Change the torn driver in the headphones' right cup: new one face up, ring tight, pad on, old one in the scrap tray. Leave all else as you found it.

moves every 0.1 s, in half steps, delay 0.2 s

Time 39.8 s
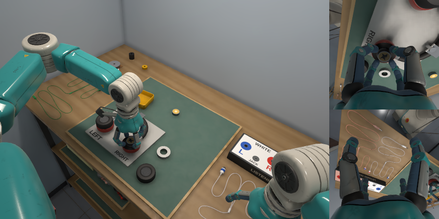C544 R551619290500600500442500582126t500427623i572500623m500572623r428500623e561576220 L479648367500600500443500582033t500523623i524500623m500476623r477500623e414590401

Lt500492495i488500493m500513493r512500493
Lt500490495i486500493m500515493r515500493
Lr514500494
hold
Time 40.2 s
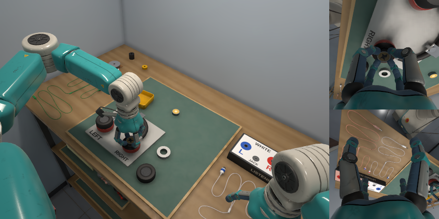C544 R551619291500600500442500582126t500427623i572500623m500572623r428500623e561576220 L479647367500600500443500582026t500519623i520500623m500480623r481500623e414590401

Lr513500494
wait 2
L499492497
L501488498
L500482500
L498478504
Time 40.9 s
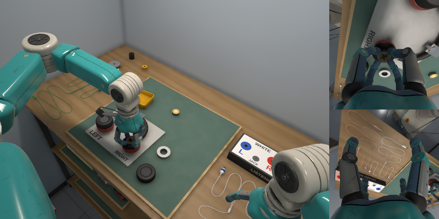C544 R551619291500600500442500582126t500427623i572500623m500572623r428500623e561576220 L479647367500600500443500582025t500519622i519500622m500480623r481500622e414590401

L499480520501504498500
L500484543501508498500
L500490570500512500500
L500494588500514500500
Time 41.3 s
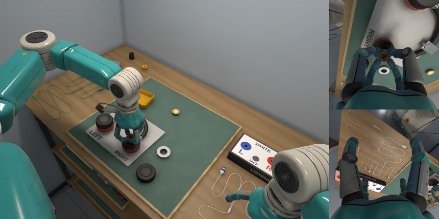C544 R551619290500600500442500582126t500427623i572500623m500572623r428500623e561576220 L479644369500600500444500583025t500519622i519500622m500480623r481500622e413588401

L501496595502514501500
L502498598502514501500
L501500599500514500500
L501502599500514500500
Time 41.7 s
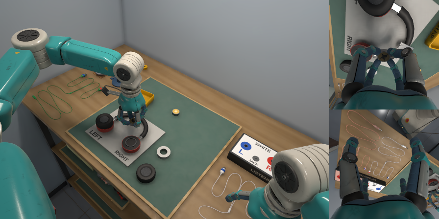C544 R551619291500600500442500582126t500427623i572500623m500572623r428500623e562576220 L479642387500600500452500588025t500519622i519500622m500480623r481500622e408588401

L502502598503514499500
L503502596503514499500
L502502589500516500500
L501502577500516500500
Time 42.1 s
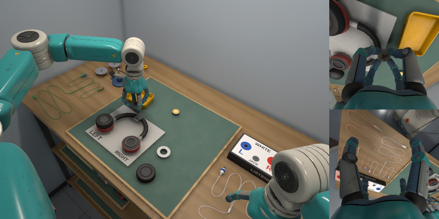C544 R551619291500600500442500582126t500427623i572500623m500572623r428500623e562576220 L480643409500600500462500592025t500519622i519500622m500480623r481500622e408589401

L500500556503512499500
L499500538503508499500
L499498520
hold
